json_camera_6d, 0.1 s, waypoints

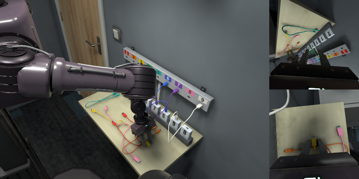R 62 257 917, 22 90 37, -78 39 -49, 28. L -275 -51 1070, 88 32 36, 19 -92 35, 36. Base. Camera 796, 0 -77 -63
{"right": {"position": [0.062, 0.257, 0.917], "rotation": [0.581, 0.181, -0.793, -0.783, 0.389, -0.485], "gripper": 0.028}, "left": {"position": [-0.275, -0.051, 1.070], "rotation": [-0.440, 0.240, 0.865, 0.193, -0.916, 0.352], "gripper": 0.036}, "base": [0.000, 0.000, 0.000]}

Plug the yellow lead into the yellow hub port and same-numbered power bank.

{"right": {"position": [0.061, 0.256, 0.917], "rotation": [0.578, 0.167, -0.799, -0.783, 0.389, -0.485], "gripper": 0.000}, "left": {"position": [-0.275, -0.052, 1.069], "rotation": [-0.446, 0.243, 0.861, 0.197, -0.912, 0.360], "gripper": 0.036}, "base": [0.000, 0.000, -0.001]}
